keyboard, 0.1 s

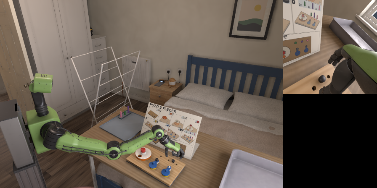R 191 918 963, 0 100 1, 99 0 -13, 72, tips 15 5 124, 23 90 125, 6 93 125, -10 40 66. Base. Camera 995, -1 44 90, 100 2 0

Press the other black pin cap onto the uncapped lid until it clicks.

> f3 x24 thumb 0 4 0 index 0 -3 0 middle 0 -3 0
